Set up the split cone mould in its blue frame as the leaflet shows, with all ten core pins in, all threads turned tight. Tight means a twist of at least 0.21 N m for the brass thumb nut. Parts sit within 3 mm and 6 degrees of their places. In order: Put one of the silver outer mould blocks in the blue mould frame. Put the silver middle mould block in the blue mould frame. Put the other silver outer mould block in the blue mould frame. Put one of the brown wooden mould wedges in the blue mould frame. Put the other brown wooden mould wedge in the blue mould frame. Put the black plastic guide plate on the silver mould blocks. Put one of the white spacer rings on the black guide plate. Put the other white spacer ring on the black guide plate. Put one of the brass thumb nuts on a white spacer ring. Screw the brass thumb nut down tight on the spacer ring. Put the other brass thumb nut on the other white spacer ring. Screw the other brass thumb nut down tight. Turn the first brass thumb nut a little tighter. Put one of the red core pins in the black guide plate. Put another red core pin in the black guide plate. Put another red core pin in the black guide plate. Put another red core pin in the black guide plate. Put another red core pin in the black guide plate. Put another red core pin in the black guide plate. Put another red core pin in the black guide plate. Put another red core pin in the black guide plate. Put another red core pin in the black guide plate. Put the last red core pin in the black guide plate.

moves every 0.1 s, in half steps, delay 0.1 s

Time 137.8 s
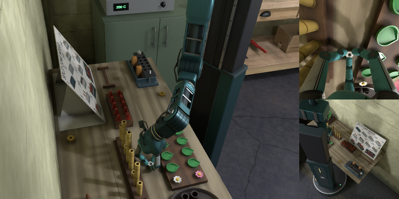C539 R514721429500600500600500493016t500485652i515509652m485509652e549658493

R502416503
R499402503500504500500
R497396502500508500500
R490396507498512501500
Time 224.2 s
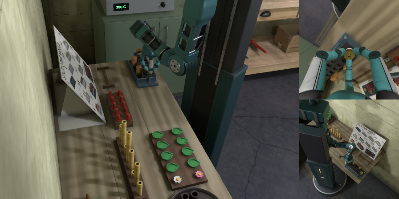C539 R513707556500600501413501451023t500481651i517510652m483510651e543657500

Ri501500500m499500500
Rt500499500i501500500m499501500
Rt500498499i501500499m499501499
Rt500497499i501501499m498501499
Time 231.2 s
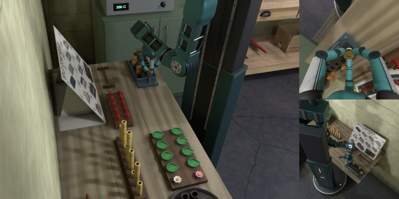C539 R512707555500600501418500443023t500480651i516510651m483510651e544657499

Rt500506497i492495496m509495496
Rt500499500i501500500m499500500
Rt500499500
Rt500498500i501500500m499501500
Rt500498500i501500500m499501500
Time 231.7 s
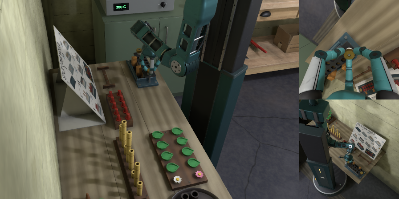C539 R513707556500600501417500444028t500478651i519511652m481511652e544657499

Rt500498500i501501499
Rt500499500m499501499
R501504502498496501500
R501504502498472501500
R503502501500448500500
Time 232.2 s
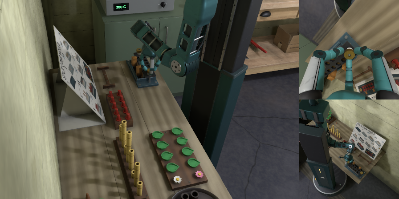C539 R512707556500600500420500441031t500476651i520512651m480512651e545657498

R503502501500436500500
R503502501500434500500
R503502501500436500500t500499501i501501501m499501501
R501502502500436500500t500498501i502501501m498501501
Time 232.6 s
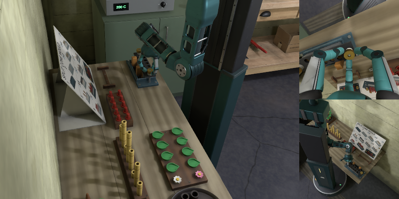C539 R512707556500600500456500410031t500476652i521512651m479512651e550658492

R501502502501434502500i502501501
R503502501501434502500
R504502502500434500500t500499500
R504502502500440500500
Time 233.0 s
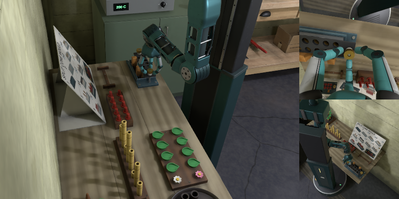C539 R512707555500600500505500400035t500474652i522513652m478513652e554657486

R504502502500462500500
hold
hold
hold
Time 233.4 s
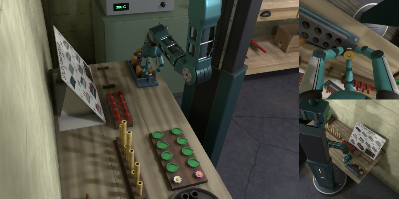C539 R512707556500600500528500404036t500474652i522513652m478513652e554657485

R503502501500500500500t500505500i496498500m503498500
hold
Rt500505500i496498500m503498500
Rt500501500i496498500m503498500
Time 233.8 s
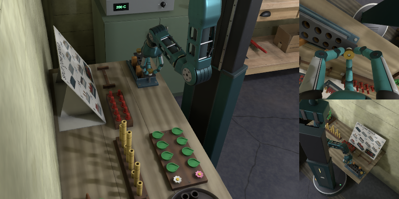C539 R512707555500600500528500404028t500478653i519511653m480511652e554657485

Ri501500500m503498501
Rt500501499i499500499m499500500
Rt500511495i487492493m511493494
R502504503500502500500t500519491i477487487m521488487
R502502503500524500500t500517492i480488489m519489489
R501502502500548500500t500519492i477487487m521488488
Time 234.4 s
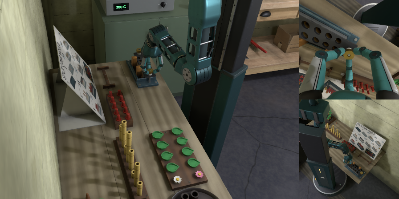C539 R512707555500600500525500403024t500479652i517510652m482510651e554657485

R501502502500558500500t500521490i475485485m524486485
R501502502500556500500t500523488i473484482m527485482
R501502502500536500500t500525486i470482479m529483479
hold
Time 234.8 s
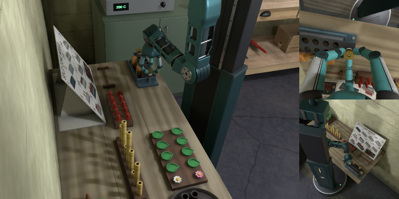C539 R512707555500600500486501401023t500480652i517510651m483510651e553657489

hold
R501502502498502501500t500519490i477486485m523487486
Rt500507497i491495496m508495496
Rt500499500i501500500m499500500
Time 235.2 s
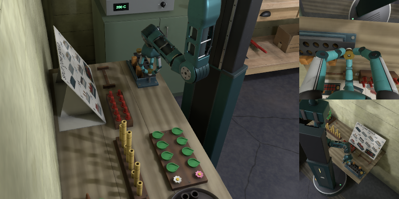C539 R512707555500600500485500401023t500480652i517510652m483510651e553657489

R503500501500502500500t500499500
R503494501t500499500i501501500m499501500
R503488501t500498500i501501500m499501500
R502480503t500497500i503502500m497502500
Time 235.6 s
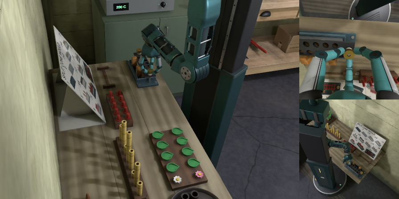C539 R512706555500600500484500401028t500477652i519511652m481511652e553657489

R502476503t500497499
R504480502t500498500
R503488501t500499500i502501500m498501500
R501496502
